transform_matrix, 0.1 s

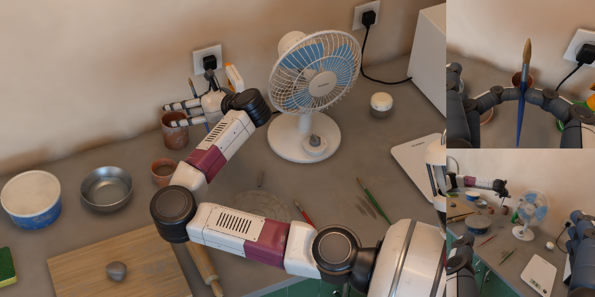R 351 -64 411, 25 96 -7, 90 -21 37, 126, tips 0 -75 145, 23 74 147, 0 74 147, -23 74 147. L 440 722 236, 35 81 -46, 91 -41 -4, 3, tips 0 14 128, 23 -83 143, 0 -7 131, -23 -83 143. Camera -763 87 1469, 63 29 -72, 39 -92 -3
right matrix: -0.346 0.903 0.255 0.351 0.159 -0.211 0.964 -0.064 0.925 0.374 -0.071 0.411; gripper: 0.126; thumb: 0.000 -0.075 0.145; index: 0.023 0.074 0.147; middle: 0.000 0.074 0.147; ring: -0.023 0.074 0.147
left matrix: 0.220 0.911 0.349 0.440 0.410 -0.411 0.814 0.722 0.885 -0.036 -0.464 0.236; gripper: 0.003; thumb: 0.000 0.014 0.128; index: 0.023 -0.083 0.143; middle: 0.000 -0.007 0.131; ring: -0.023 -0.083 0.143

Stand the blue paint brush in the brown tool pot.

right matrix: -0.345 0.904 0.254 0.352 0.159 -0.211 0.965 -0.064 0.925 0.373 -0.071 0.411
left matrix: 0.132 0.938 0.321 0.459 0.302 -0.346 0.888 0.774 0.944 -0.020 -0.329 0.237; gripper: 0.000; thumb: 0.000 0.010 0.127; middle: 0.000 -0.002 0.128
